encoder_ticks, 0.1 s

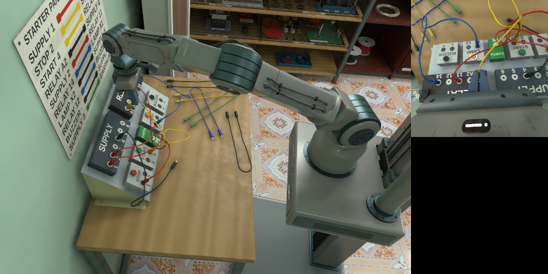R joints -20 60 -50 62 40 79 -32, 699 -33 972, -7 -2 -100, -14 99 -1, 2. Torso joints 536. Base. Camera 366 653 1692, 9 -63 -77, -98 -20 6
1822,2727,1484,2751,2504,2944,1688,2,536,0,0,2048

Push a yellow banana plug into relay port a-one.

1825,2739,1486,2737,2506,2939,1695,0,536,0,0,2048
